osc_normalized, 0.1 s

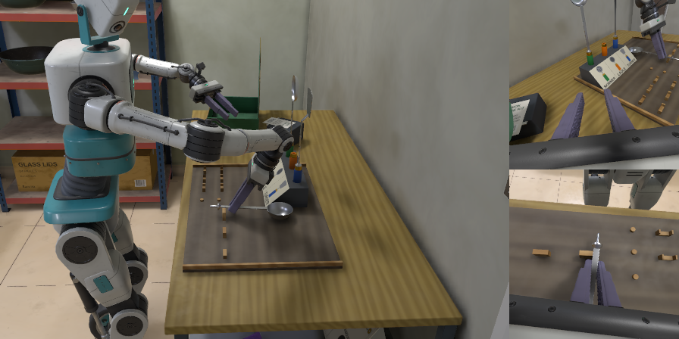R 416 -193 40, -48 11 -87, 22 98 0, 11. L 476 267 160, 56 -71 -43, -79 -62 1, 39. Base. Camera 219 -1427 794, 18 87 -45, 98 -19 2

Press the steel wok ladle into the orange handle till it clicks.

[0.000, 0.000, 0.000, 0.000, 0.000, 0.000, 1.00, 0.000, 0.000, 0.000, 0.000, 0.000, 0.000, 0.39, 0.000, 0.000, 0.000]
